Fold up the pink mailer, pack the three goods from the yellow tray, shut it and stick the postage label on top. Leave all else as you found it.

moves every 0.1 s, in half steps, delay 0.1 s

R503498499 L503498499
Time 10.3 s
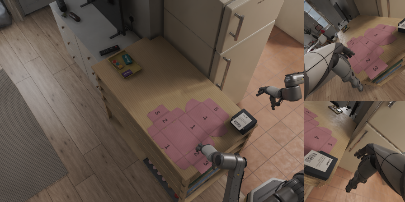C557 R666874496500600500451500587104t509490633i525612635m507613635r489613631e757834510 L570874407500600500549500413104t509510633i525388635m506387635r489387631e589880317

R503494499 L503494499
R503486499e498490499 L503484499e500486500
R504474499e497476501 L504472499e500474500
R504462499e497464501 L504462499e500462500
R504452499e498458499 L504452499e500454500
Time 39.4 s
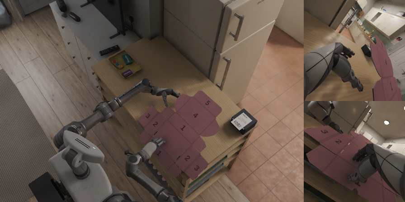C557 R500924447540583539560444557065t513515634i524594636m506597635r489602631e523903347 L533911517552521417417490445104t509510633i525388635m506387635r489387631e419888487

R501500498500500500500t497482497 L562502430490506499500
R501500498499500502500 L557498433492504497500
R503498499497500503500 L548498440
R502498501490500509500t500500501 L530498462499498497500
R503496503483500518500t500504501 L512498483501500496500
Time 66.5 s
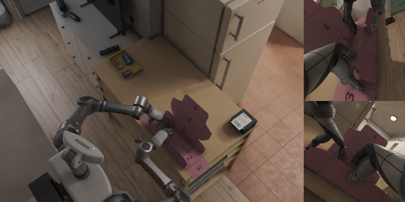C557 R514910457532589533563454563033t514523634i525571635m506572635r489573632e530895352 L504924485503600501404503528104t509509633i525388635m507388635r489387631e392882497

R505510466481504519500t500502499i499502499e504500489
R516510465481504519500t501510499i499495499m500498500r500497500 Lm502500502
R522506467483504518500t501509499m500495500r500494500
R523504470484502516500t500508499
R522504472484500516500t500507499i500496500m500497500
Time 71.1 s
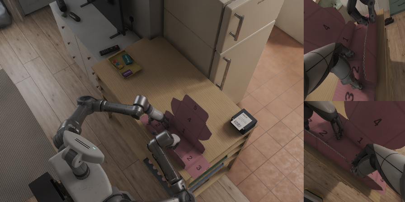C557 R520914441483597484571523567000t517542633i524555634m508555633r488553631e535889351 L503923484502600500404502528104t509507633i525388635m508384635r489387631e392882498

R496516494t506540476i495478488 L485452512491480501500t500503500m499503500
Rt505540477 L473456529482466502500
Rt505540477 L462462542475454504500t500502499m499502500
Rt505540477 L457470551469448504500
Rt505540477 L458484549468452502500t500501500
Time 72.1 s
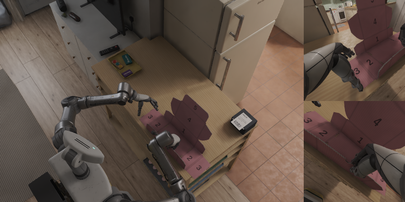C557 R520914441483597485571523567000t517542633i525555635m507555633r488553631e535889351 L486910503520588457409500458104t509510633i525388635m506387635r489387631e369881496

Rt505540477 L486504516485484493500
Rt506540477 L494500504494492498500
Rt505540477
Rt505540477 L501500498500500500500
Rt505540477
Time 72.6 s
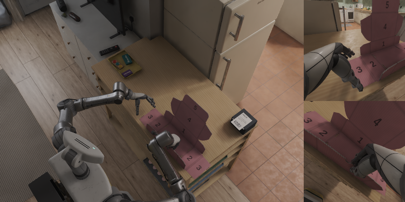C557 R520914441483597485571523567000t517542633i525555635m507555633r488553631e535889351 L484911506530582451415499447104t509510633i525388635m506387635r489387631e363884493

Rt505540477
Rt506540477
Rt505540477
Rt505540477 L503500499
Rt505540477
Rt505540477
Rt506540477
Rt505540477
Rt505540477
Rt505540477 Lt501492502i500495498m500499500
Rt505540477 Lt505465505i501484493m500489498r499494498
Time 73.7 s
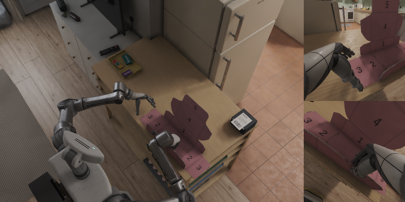C557 R520914441483597484571523567000t517542633i525555635m507555633r488553631e535889351 L484911506529582451415499448104t509510633i525387635m506387635r489387631e363884493

Rt505540477 Lt512428497i503469482m499473494r498487496
Rt505540477 Lt518403474i504462472m499457481r495468484
Rt505540477 Lt516419466i503475479m498461478r494470483
Rt505540477 Li501487487m499479486r495473481
Rt505540477 Lm499492493r497492493
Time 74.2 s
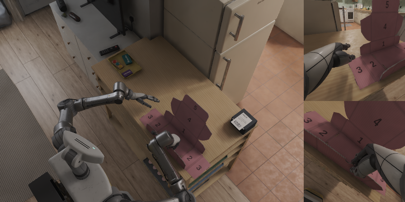C557 R520914441483597484571523567000t517542633i525555635m507555633r488553631e535889351 L484911506529582451415499448046t527408613i528351611m505341616r483355616e363884493

Rt505540477 Lt502493492i501497497m500502502r499499499
Rt505540477 Lt500502500i502508507m500536520r501521514
Rt505540477 Lt499508500i503518514m501595511r505577515
Rt505540477 Lt498515500i502531520m501613465r507607477
Rt505540477 Lm501579435r506586442
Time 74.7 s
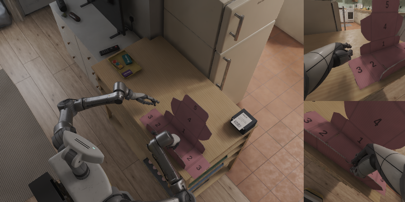C557 R520914441483597484571523567000t517542633i525555635m507555633r488553631e535889351 L484911506529582451415499448003t529401603i531361619m505404635r485398631e363884493

Rt505540477 Lt498510499r503537438
Rt505540477 Lt499506500i500505503
Rt505540477
Rt505540477 L503500499t500502500r500499497
R494518494500498500500t505540477 L518510504494500498500m500500498
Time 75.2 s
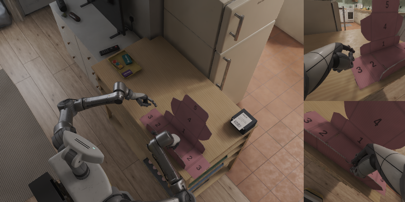C557 R520914441483597484571523567000t517542633i525555635m507555633r488553631e535889351 L484911506529582451415499448000t527414602i531381631m506456571r489460565e363884493

R490522492501496498500t505540477 L541522510486500497500t500501501
R490522492t505540477 L561534514480500497500
Rt506540477 L573540516475498498500
Rt506540477 L565536501480498497500
Rt506540477 L552526478488498498500
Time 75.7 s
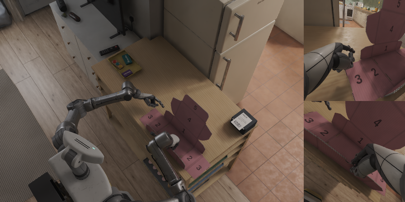C557 R520914441485598485570521568000t517542633i525555635m506554633r488553630e535889351 L498919509531572438415492448000t527415602i531381631m506456570r489459564e377888493

Rt506541477 L532518460
Rt506541477 L512514451
R494522494t506541477 L488508443501494503500
Rt506541477 L469498441504488506500
Rt506541477 L469486437506482508500e463532471
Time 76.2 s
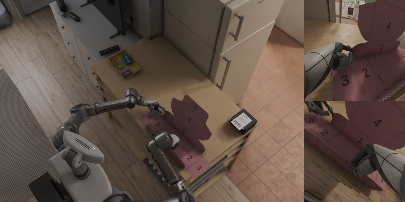C557 R520914441485598485570521568000t517542633i525555634m506554633r488553630e535890351 L502923497533571437417490445000t527415602i531381631m506456570r489459564e381894489

Rt506541477 L481478430506476513500e483538464
Rt506541477 L498478425509472516500i500501500
Rt506541477 L511478424509470516500
Rt506541477 L528480429507478511500i501502500
Rt506541477 L545486437
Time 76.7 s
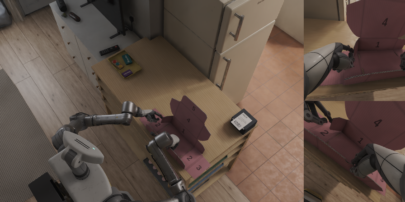C557 R520914440485598485570521568000t517542633i525555634m506554633r488553630e535890350 L499918479538579452434486426000t527415602i530380631m506456570r489459564e378904479

Rt506541477 L558496454
Rt506541477 L565502471i501502501
Rt506541477 L561508487i501502501
Rt506541477 L554512497
Rt506541477 L535512501i501500500
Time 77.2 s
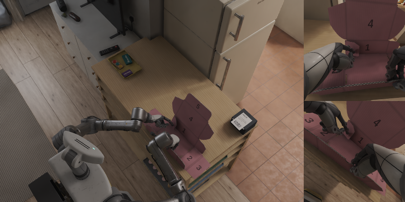C557 R520914440485598485570521568000t517542633i525555634m506554633r488553630e535890351 L515918471537580453436486425000t527415602i531383632m506456570r489459564e395907475

Rt506541477 L516506501i501499500
Rt506541477 L492502499i501498499
Rt506541477 L468500500
Rt506541477 L442496508i500498499
Rt506541477 L420492519i499498500
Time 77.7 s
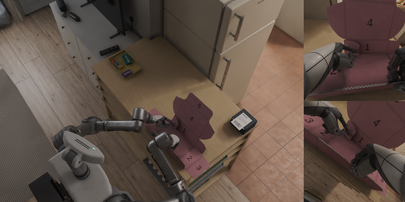C557 R520914440485598485570521568000t517542633i525555634m506554633r488553630e535890351 L514919471537580453435486425000t527415602i532382631m506456570r489459564e396908474

Rt506541477 L409488537499502502500
Rt506541477 L406484553501506504500i499500500e407460538
Rt506541477 L409472556506520513500e419428563
Rt506541477 L413460551512532521500e439404579
Rt506541477 L442468533511526518500
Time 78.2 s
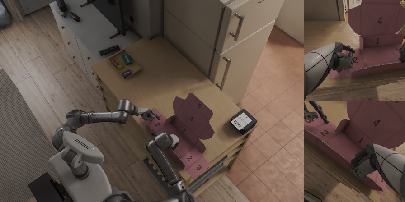C557 R520914440485598485570521568000t517542633i525555634m506554633r488553630e535890350 L489914483528584453429485431000t527415602i531381631m506456570r489459564e373899483

Rt506541477 L479484512
Rt506541477 L497496501
Rt506541477
Rt506541477
Rt506541477
Rt506541477 L486496491500502500500
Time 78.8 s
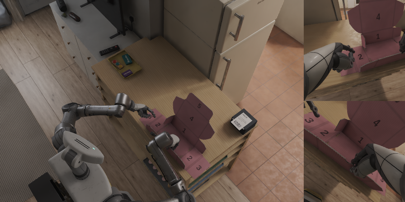C557 R520914440485598485570521568000t517542633i525555634m506554633r488553630e535890351 L483911486519587454425483436000t527415602i531381631m506456570r489459564e369890490

Rt506541477 L449490470501502503500
Rt506541477 L420488450501502503500
Rt506541477 L420496431
Rt506541477 L447508427
Rt506541477 L493514447
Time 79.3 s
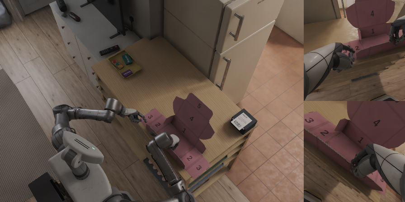C557 R519914440485598485570521568000t517542633i525555634m506554633r488552630e535890350 L467910474518587455424483437000t527415602i531381631m506456570r489459564e355889486

Rt506541476 L532514475
Rt506541476 L556508502
Rt506541477 L567504514
Rt506541477 L573500508
Rt506541477 L572498493
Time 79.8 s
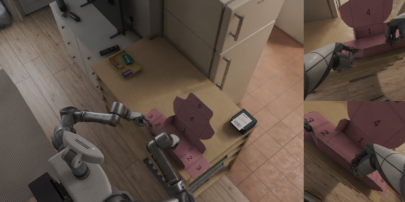C557 R520914441485598485570521568000t517542633i525555634m506554633r488552630e535890351 L478913471517587454424482437000t527415602i529385632m506456570r489459564e364894486

Rt506541477 L568498468i503495499
Rt506541476 L555496451i504495498
Rt506541476 L535494440i505494498
Rt506541476 L516496436
Rt506541476 L501498441i503498499
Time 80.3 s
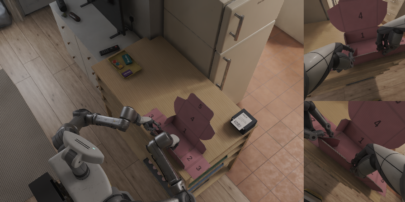C557 R520914441485598485570521568000t517541633i525555634m506554633r489552630e535890351 L492912461518587454425482437000t527415602i531379630m506456570r489459564e383899485

Rt506541476 L494498456
Rt506541476 L494500475i501501500
Rt506541477 L492500497i500503501
Rt506541477 L487502525
Rt506541476 L474502550i499503502
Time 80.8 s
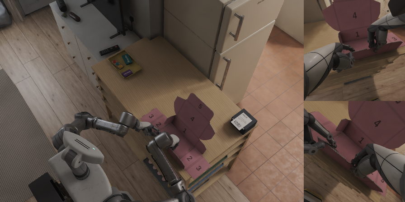C557 R520914440485598486570521568000t517541633i525555634m506554633r489552630e535890351 L491912454518587454424482437000t527415602i533379630m506456570r489459564e385902481

Rt506541476 L457502572i499503502
Rt506541476 L439504579506504494500i498503502
Rt506541477 L421512566520512479500i499502500
Rt506541476 L414518541531518470500i499500500
Rt506541476 L429518510531518470500
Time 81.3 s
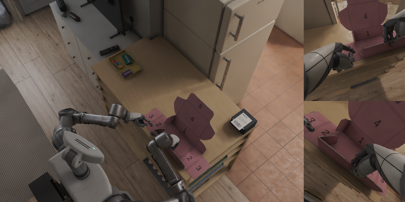C557 R520915441485598485570521568000t517541633i525555634m506554633r489552630e535890351 L475914472524589461419496441000t527415602i531383632m506456570r489459564e362895483

Rt506541477 L450516491525514477500
Rt506541477 L470514490517510482500
Rt506541477 L483510494510506489500
Rt506541476 L493506496
Rt506541476 L497502497
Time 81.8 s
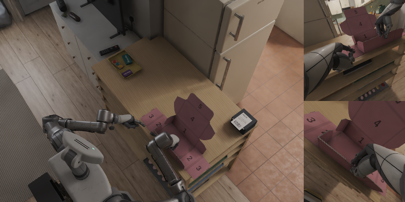C557 R520915440485598485570521568000t517541633i525555634m506554633r489551630e535890350 L465917472536590474415520451000t527415602i531381632m506456570r489459564e339895471

Rt506541476 L499500497500500500500
Rt506541476 L501500498
Rt506541477
Rt506541477
Rt506541477 L500502500503502497500
R496520494t506541477 L495508502512508489500
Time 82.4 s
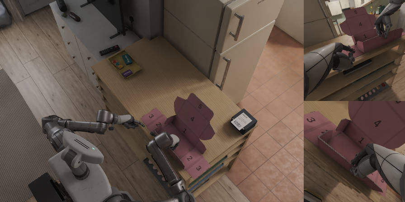C557 R520915440485598485570521568000t517541633i525555634m506554633r489551630e535890351 L465918472536590474415520451000t527415602i531381632m506456570r489459564e338895471

R496516494t506541477 L490514505519512481500
R496510494t506541477 L489518509524516474500
R497504497t506541477 L488522511527518471500
R499498497496498505500t506541477 L486524510529518470500
R504488501492498510500t506541476e511480512 L492524512529518470500
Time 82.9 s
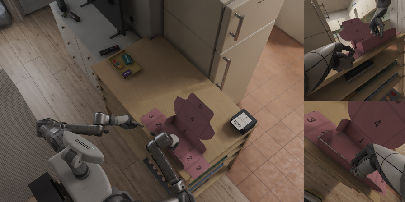C557 R520914440484598485570522568000t517541633i525555634m506554633r489552630e535890351 L463922475550585485416543467000t527415602i531381632m506456570r489459564e330894464

R510474508485500518500t506541477e523454525 L506528519529518470500
R519464513482500523500t506541477e531436534 L518530523527516471500
R524460517478500526500t506541477e532426536 L519524524523514476500
R526462517478500528500t506541476e528426537 L517518518517512482500
R524466517481500525500t506541476e522430535 L511512510513508487500
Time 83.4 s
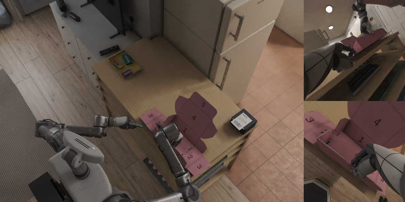C557 R522907443468590472564543563000t517541633i525555634m506554633r488552630e541877357 L466928481569572496428569495000t527415602i531382632m506456570r489459564e330894464

R519474513485500520500t506541476e518438527 L507508504507504492500
R513480506491500514500t506541476e513454519 L504504501503502497500
R508488503495500509500t506541477e504474512
Rt506541477e500490506
Rt506541477
